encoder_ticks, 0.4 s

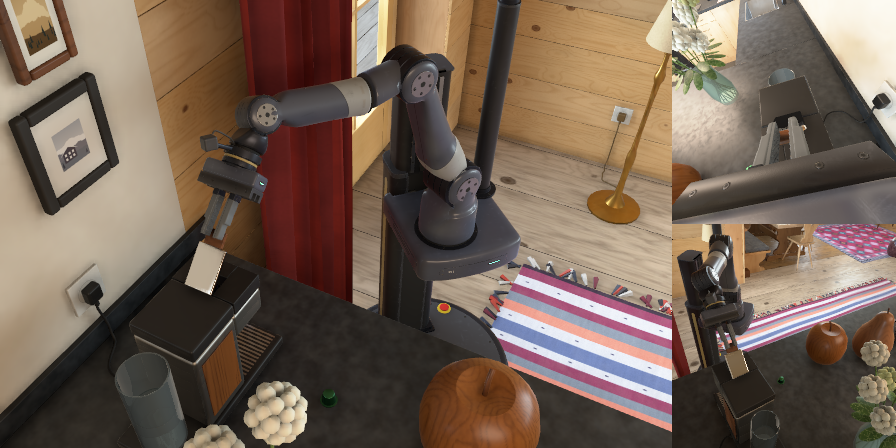R joints 75 30 51 28 56 -37, 305 -604 362, 56 -54 -63, -70 -72 -1, 15. Torso joints 523. Camera 1205 -635 1177, -71 20 -68, 29 96 -1
2898,2385,2631,2372,2681,1623,15,523

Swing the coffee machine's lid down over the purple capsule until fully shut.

2908,2360,2729,2335,2685,1607,15,523
